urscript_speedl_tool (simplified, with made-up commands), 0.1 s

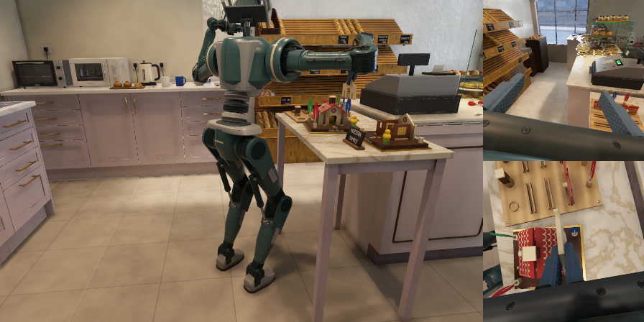R 522 142 1517, -5 88 47, 99 0 12, 7. L 32 -127 1986, 94 12 33, 30 24 -92, 110. Base. Camera 1226, 0 34 94, 100 1 0

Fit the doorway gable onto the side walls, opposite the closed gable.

right: speedl(in_tool([-0.206, 0.037, -0.104, 0.00, 0.00, 0.00]), a=5)
right: rq_move(240)
left: speedl(in_tool([0.000, 0.000, 0.000, 0.00, 0.00, 0.00]), a=5)
left: rq_move(0)
set_base([0.000, 0.000, 0.00])
